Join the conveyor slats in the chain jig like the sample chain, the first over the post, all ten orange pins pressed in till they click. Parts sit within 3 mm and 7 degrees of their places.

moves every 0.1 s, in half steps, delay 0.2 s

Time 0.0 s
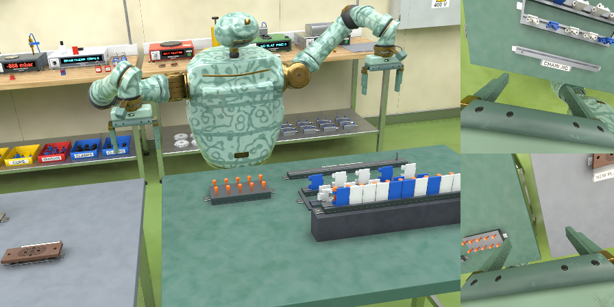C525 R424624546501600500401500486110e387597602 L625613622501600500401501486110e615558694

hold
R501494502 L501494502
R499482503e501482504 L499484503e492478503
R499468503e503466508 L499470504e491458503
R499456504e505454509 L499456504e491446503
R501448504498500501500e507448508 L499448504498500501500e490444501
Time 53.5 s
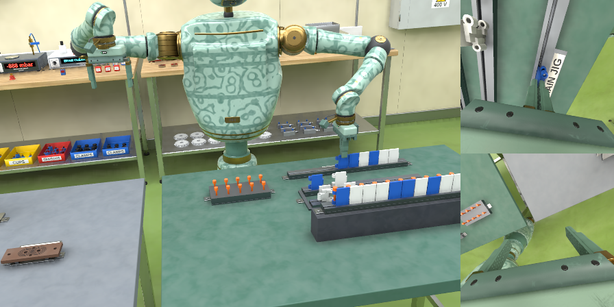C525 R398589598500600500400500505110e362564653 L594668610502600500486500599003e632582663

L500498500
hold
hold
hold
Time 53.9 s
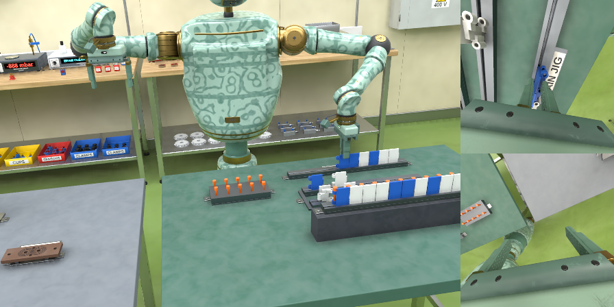C525 R398590598500600500400500505110e362564653 L595668610502600500486500599016e633582663

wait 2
L500484500
L499468498500498500500
L498462482500488500500
L493468462500474500500
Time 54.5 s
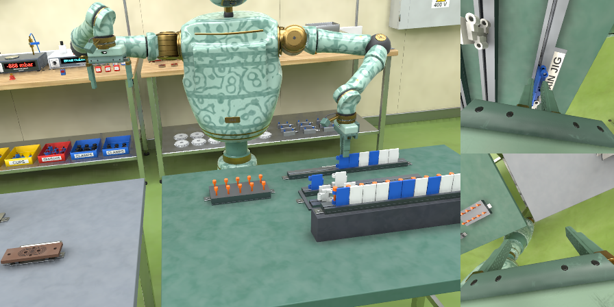C525 R398589598500600500400500505110e362564653 L595664610502600500484500599016e633580663

L491484450500444500500
L492496446500416500500
L493502448500402500500
L491502450500398500500
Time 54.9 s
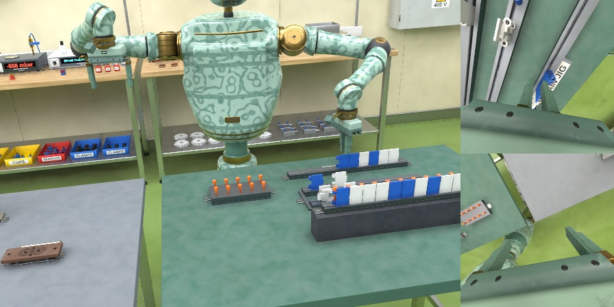C525 R398590598500600500400500505110e362564653 L593661599501600501442500581016e631587658

L490500451500398500500e480532460
L491500450499398498500e480524460
L493500449499396498500
L491502450499398498500
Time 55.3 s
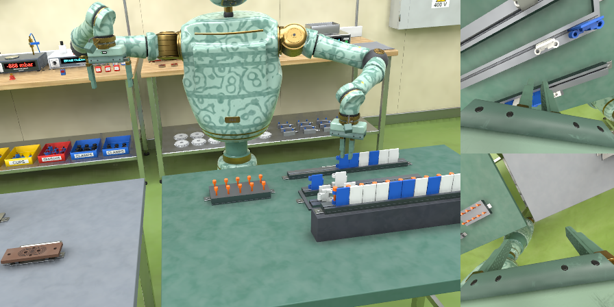C525 R398589598500600500400500505110e362564653 L591661590500600502404500529016e627594651

L491502450500398500500
L491500450499398498500
L492500452499398498500
L491500450497398499500
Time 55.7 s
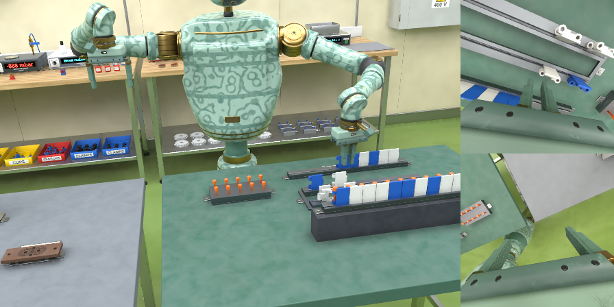C525 R398590598500600500400500505110e362564653 L590662579499600502410500456016e622599642

L493500449497398499500
L493500449497398499500
L493500448497400499500
L491500444497406499500
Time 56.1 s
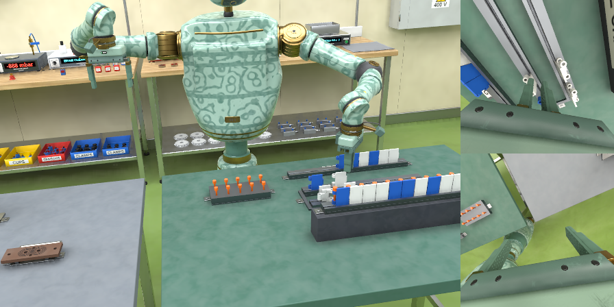C525 R398589598500600500400500505110e362564653 L588662569499600501464500407016e617601635

L491500450497434499500
L493500460499462498500
L497500478
hold
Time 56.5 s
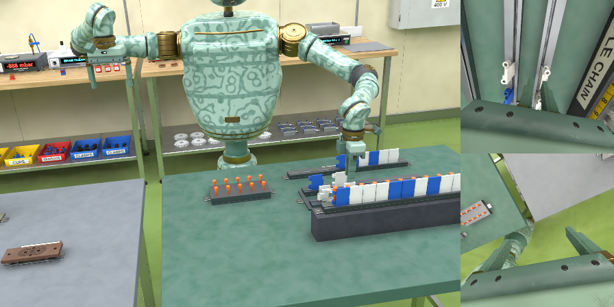C525 R398590598500600500400500505110e362564653 L587662558499600500514500401016e611602627

L501498502498500501500
L501498502
L500502500
L500512500
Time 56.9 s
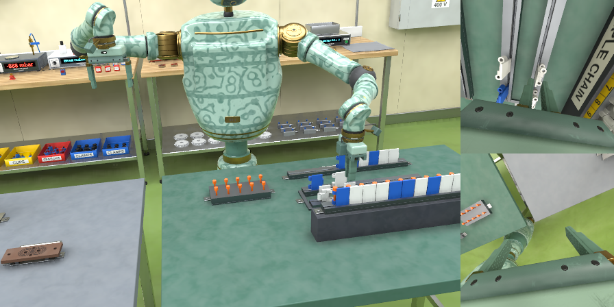C525 R398589598500600500400500505110e362564653 L586662557499600499515499401016e610602626

L500522500
L500526500
L500522500
L501514502
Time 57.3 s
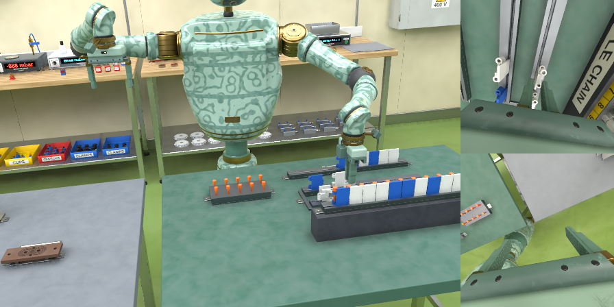C525 R398590598500600500400500505110e362564653 L586667557499600499515499401016e609603626

L501508502500500500484
hold
hold
L500498500
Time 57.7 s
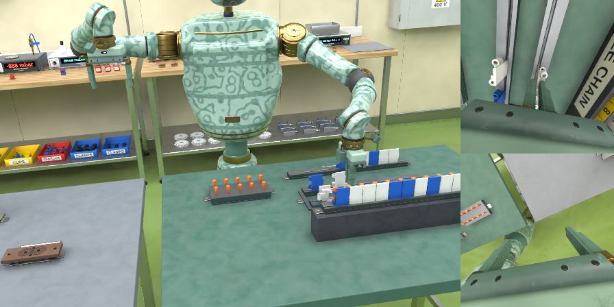C525 R398589598500600500400500505110e362564653 L586669557499600499515499401003e609604626

L500496500
L500480500
L500460500500504500500
L501436502497524499500
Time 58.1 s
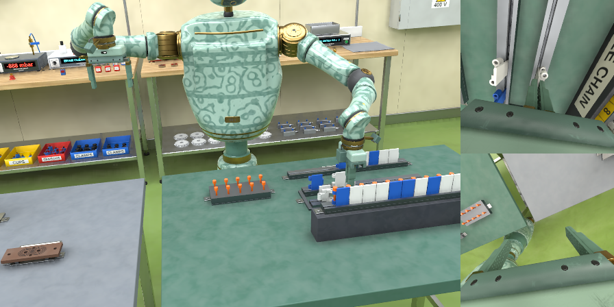C525 R398590598500600500400500505110e362564653 L586667557499600500515500401003e609604626

L498424507498550501500
L498432520500578500500
L496452533502598499500
L496472544502608499500
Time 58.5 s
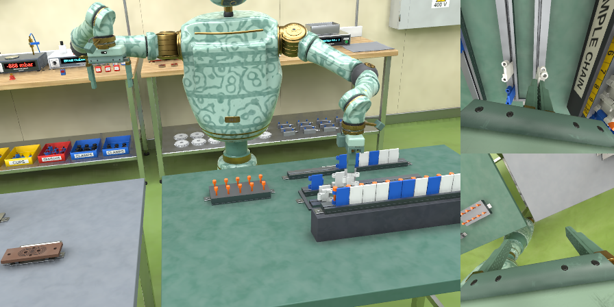C525 R398590598500600500400500505110e362564653 L586652560499600498473498404003e613598627

L495486553502610499500
L494496557500608500500e526504538
L493500560500610500500e524506540
L493502560502610499500e521504537
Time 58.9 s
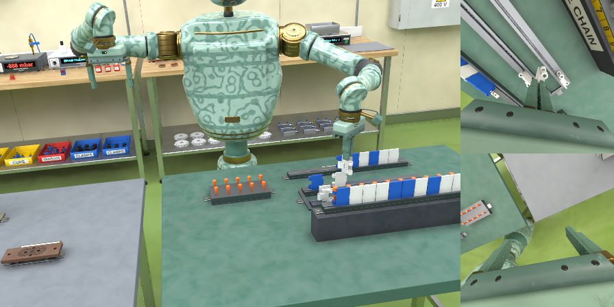C525 R398590598500600500400500505110e362564653 L585649571499600498412499453003e618597634

L494502557502610499500
L494504557502608499500
L493508555500608500500
L495516553500608500500
